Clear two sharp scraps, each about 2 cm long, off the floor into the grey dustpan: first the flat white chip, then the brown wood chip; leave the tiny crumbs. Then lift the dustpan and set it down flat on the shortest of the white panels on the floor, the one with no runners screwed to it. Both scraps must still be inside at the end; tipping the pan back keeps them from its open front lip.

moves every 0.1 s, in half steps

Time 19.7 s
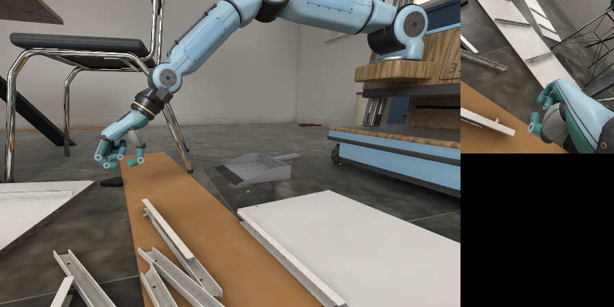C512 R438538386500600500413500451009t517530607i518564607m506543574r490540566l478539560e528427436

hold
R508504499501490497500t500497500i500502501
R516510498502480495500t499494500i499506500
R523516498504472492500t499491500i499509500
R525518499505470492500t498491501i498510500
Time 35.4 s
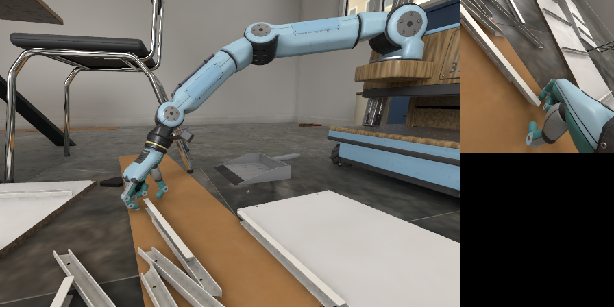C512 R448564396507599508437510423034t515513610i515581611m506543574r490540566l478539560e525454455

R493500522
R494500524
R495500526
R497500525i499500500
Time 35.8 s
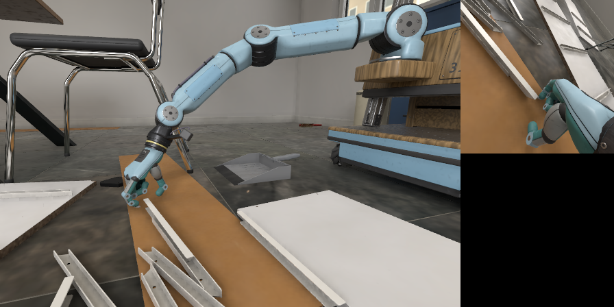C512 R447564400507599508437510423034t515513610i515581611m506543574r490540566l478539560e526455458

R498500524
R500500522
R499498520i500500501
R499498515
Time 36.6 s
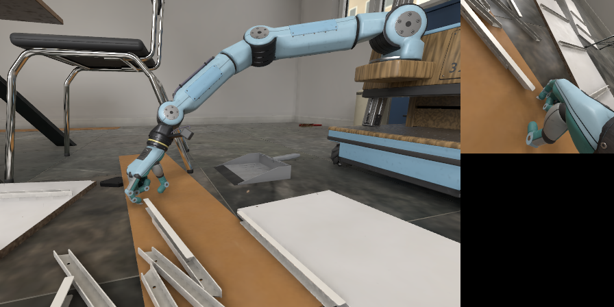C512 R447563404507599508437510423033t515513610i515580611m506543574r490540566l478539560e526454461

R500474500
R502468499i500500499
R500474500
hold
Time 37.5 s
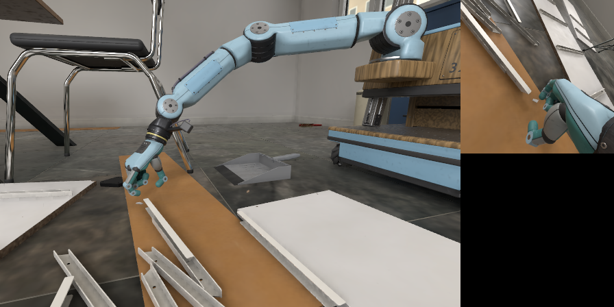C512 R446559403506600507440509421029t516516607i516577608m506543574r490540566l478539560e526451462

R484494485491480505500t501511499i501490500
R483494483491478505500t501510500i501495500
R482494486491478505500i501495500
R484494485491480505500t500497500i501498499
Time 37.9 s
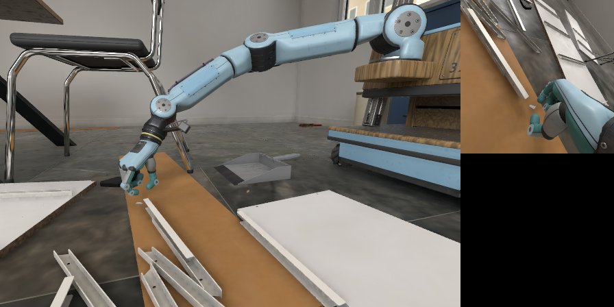C512 R443559401502600503450504414012t517528607i517568608m506543574r490540566l478539560e527459463

R484494487493482505500t500500498i501492497m500500498r500500498l501500498
R490496491494488502500t500497500i500498500m500500501r500500501l501500500
Rt500502500m500500501r500500501
Rt500501500i500500501m500500501r500500501
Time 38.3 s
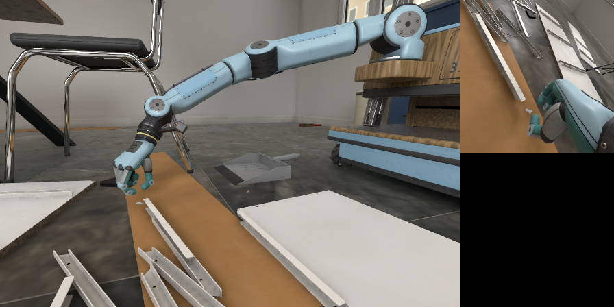C512 R441558399500600500457500410012t517526606i518564607m507543574r490540566l479539559e527465461

R500496500t501508497i501493497m500500498r500500498l500500498
R500496500t501502500i499500500m499500500r500500501l500499500
Rt500503500i500498500m499500500r500500499
R499506498t500498502i499504502m500500501r500500501l500500501
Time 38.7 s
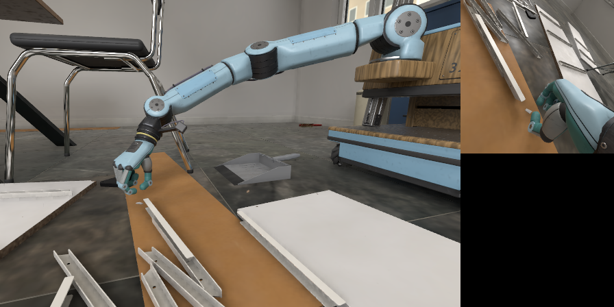C512 R441558399500600500457500410006t518531606i518562607m506543574r490540566l479539559e527465461

R501522497
R500536496
R501538497
R501534497
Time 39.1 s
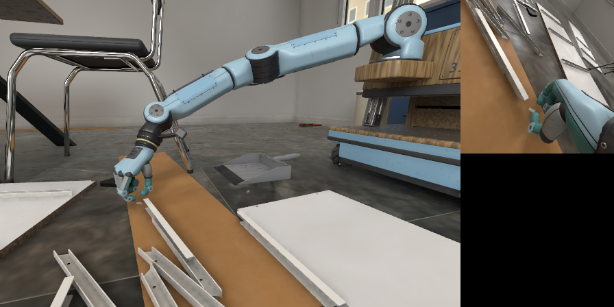C512 R441563398501600500457500410009t518530607i518564608m506543574r490540566l479539560e528470457

R500526500
R500518500
hold
hold
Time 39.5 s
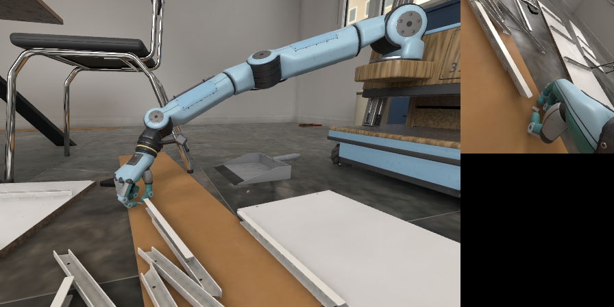C512 R440566398500600499457500410009t518530606i518563607m506543574r490540566l479539560e529473455

hold
Ri500501501
hold
hold
Rt499500500
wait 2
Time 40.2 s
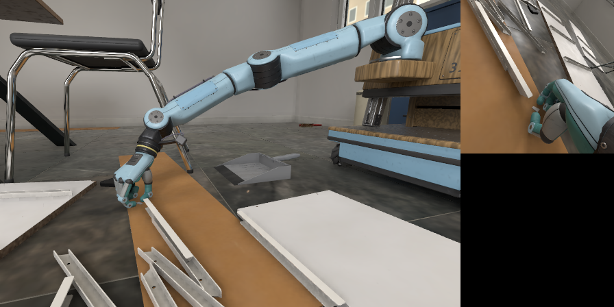C512 R440567398500600499457500410008t517530606i518564607m506543574r490540566l479539560e529473455

Ri499502502
Rt500500501
hold
R503502501
R502500499
hold
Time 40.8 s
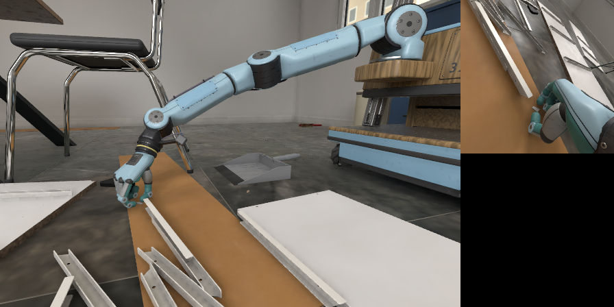C512 R440566398500600499457500410008t517530606i518564607m506543574r490540566l479539560e529473455

hold
Rt500499501i499502502
hold
Rt500502500i500498501
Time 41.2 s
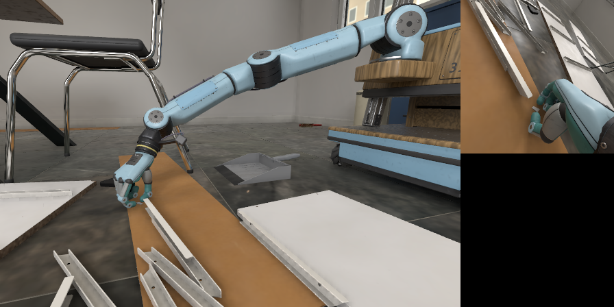C512 R440566398500600499457500410008t517530607i518564608m506543574r490540566l479539560e529473455

R503502501t501505500i501495501
Ri501495500
Ri500495500
Ri500495500
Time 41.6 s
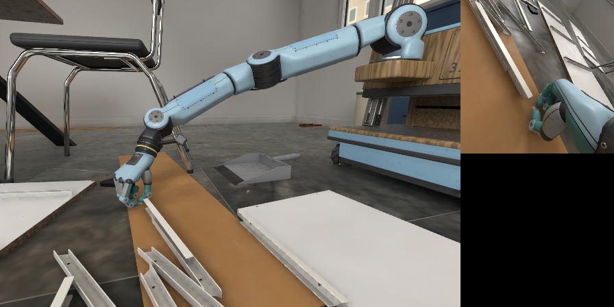C512 R440566398500600499457500410001t518535607i518559607m506543574r490540566l479539560e529473455

hold
Rt500502500i501496501
Ri500496501
Rt500499500i500500501
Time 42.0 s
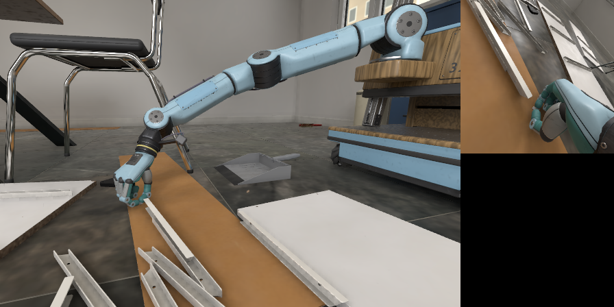C512 R440566398500600499457500410000t518536607i519555608m506543574r490540566l479539560e529473455

Rt500501498i500499498m500500499r500500499l500500499
R501500502m500500497r500500497l501500497
R503492501t500503499i500498500
R500482500m500500497r500500497
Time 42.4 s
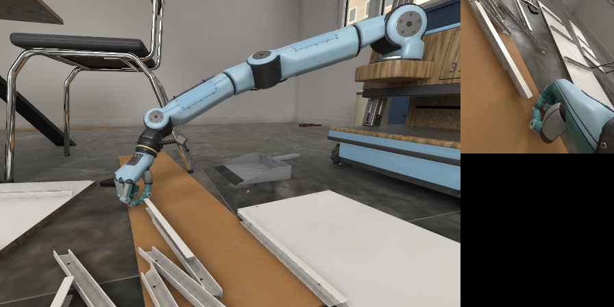C512 R441566398500600500457500410000t518535606i519555607m506543572r490540563l479539557e529473455

R500476500m500500497r500501498l500501498
R500472500i500497499r500501498
R500472500
R500470500
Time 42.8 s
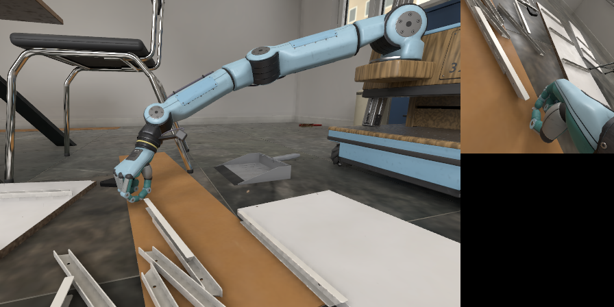C512 R441563398500600500457500410000t518535607i519554608m507543569r490541561l479540555e528469458

R500470500
R500472500
hold
hold
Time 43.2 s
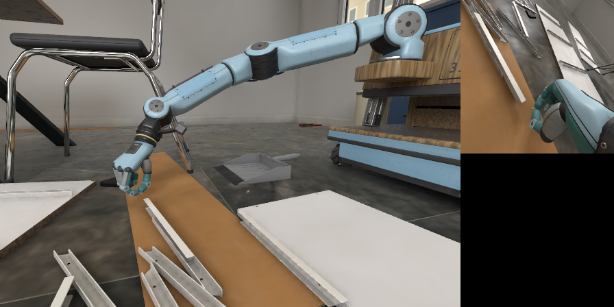C512 R440559398500600500457500410000t518535607i519554608m507543569r490541561l479540555e527465460

hold
hold
R507496506
R512496510
R522496519500502500500
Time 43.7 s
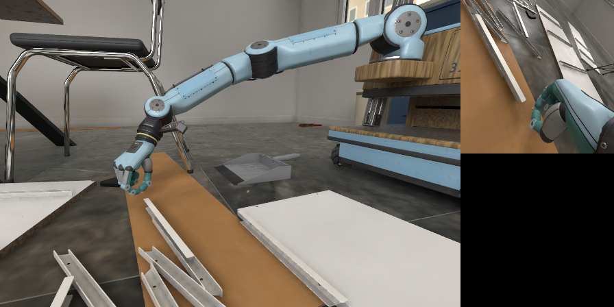C512 R441558399500600500457500410000t518535607i519554608m507543569r490541561l479540555e527464461

R528496524500504500500
R535496530500504500500
R541496536500506500500
R552496542500506500500e506456573
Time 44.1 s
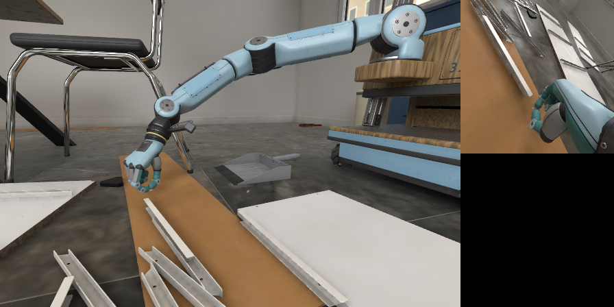C512 R447558403500600500455500411000t518535607i519554608m507543569r490541561l479540555e527458470

R559496548500508500500
R565496554500508500500
R571496559500510500500
R575494564500510500500
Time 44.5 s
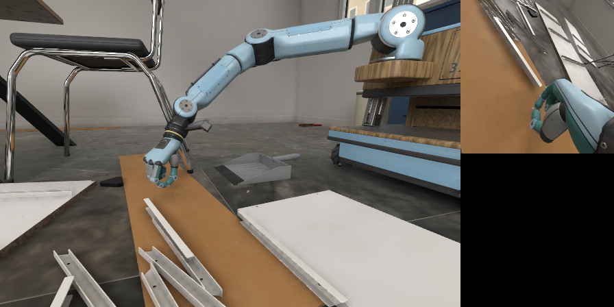C512 R457558412500600500450500413000t518535607i519554608m507543569r490541561l479540555e529449483

R579494567500510500500
R582494570500510500500
R584496569500510500500
R582496570500510500500
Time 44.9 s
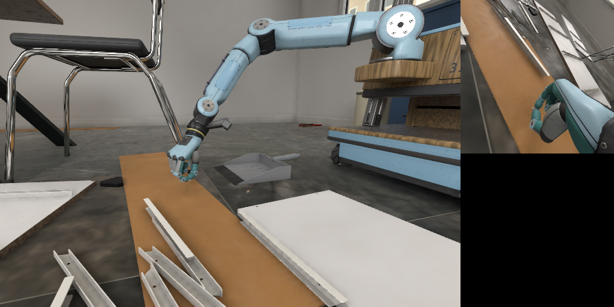C512 R471558423499600500445499416000t518535607i519554608m507543569r490541561l479540555e533438493

R582496570501510497500i501497497m500501499
R582496570501510497500
R582494570499512498500
R582494570500512500500
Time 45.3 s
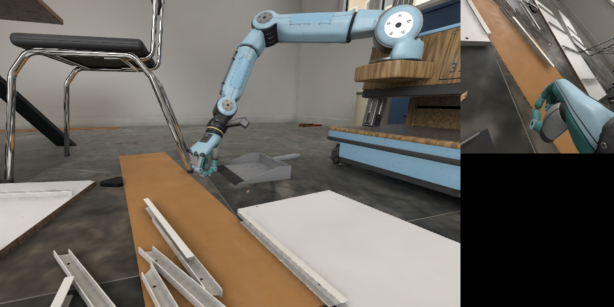C512 R485557435500600500440500420000t518535607i519553607m507544568r490541561l479540555e537429501

R584496569500512500500
R581496568500510500500
R581496568500510500500i500499500
R579496567500510500500
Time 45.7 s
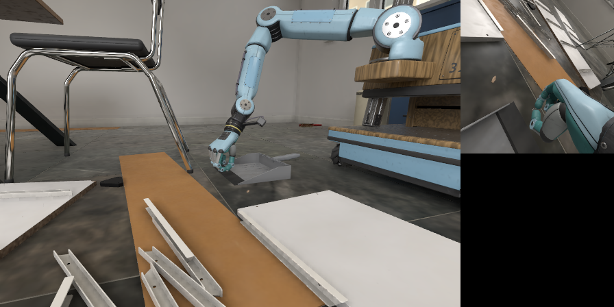C512 R498557446500600500435499424000t518535607i519553606m507544568r490541561l479540555e543423508

R578494565502510499500
R575496562502510499500
R569496557500508500500
R564496555500508500500
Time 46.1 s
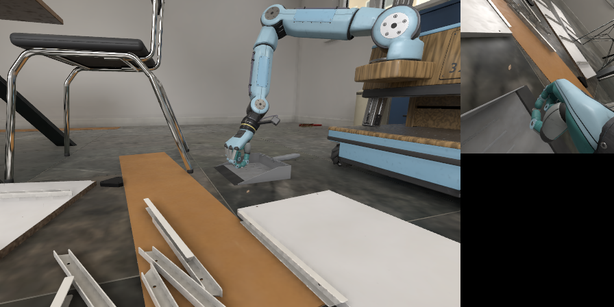C512 R511557456500600500431500428000t518535607i519554607m507544568r490541561l479540555e548420515

R560496550500508500500
R556496547499508498500
R553498544499508498500
R546504538500508500500
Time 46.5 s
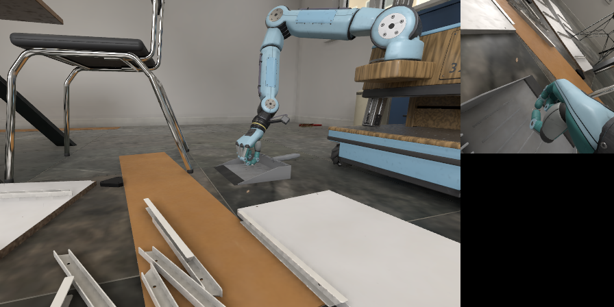C512 R521556465500600500427500431000t518535607i519554607m507544568r490541561l479540555e555418522

R540514532502508499500
R531524525502510499500
R522530518500510500500
R512532510500508500500
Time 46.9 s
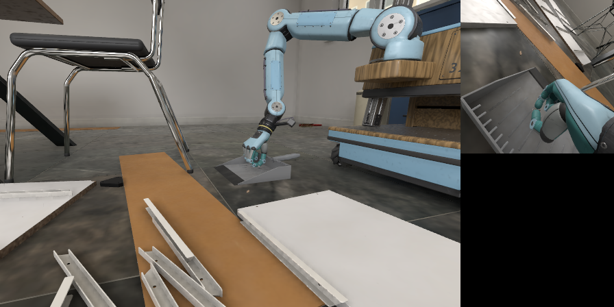C512 R527560469500600500424500435000t518535607i519554607m507544568r490541561l479540555e556421525

R507530506500506500500
R503524501500506500500
R503520501
R500512500
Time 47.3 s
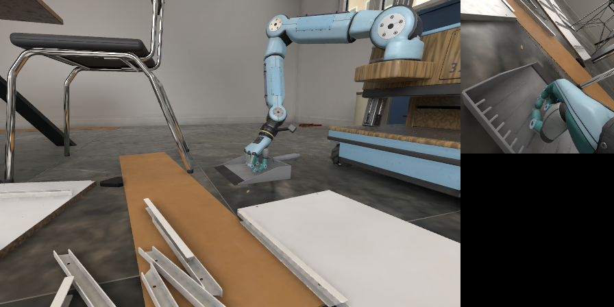C512 R528565470500600500422500438000t518535607i519554607m507544568r490541561l479540555e555426526

hold
hold
hold
Rt501502499i500499500
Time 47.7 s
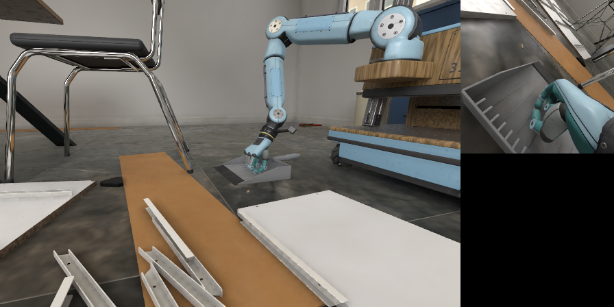C512 R528566470500600500421500438000t518536607i519554607m507544568r490541561l479540555e555427526

Rt500501500
Rt500499500i500501500
hold
Rt500498500i500502500
